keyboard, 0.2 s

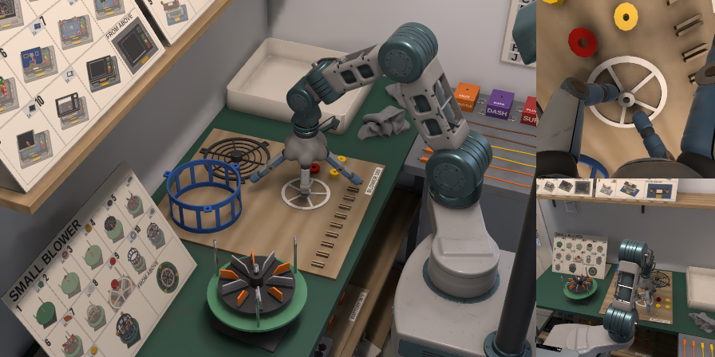R 62 1327 1557, 0 100 0, -5 0 -100, 34, tips 0 -27 157, 124 0 138, 0 26 158, -124 0 138. Base. Camera 2218, -1 64 77, 100 2 0

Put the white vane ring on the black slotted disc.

> f9 s1
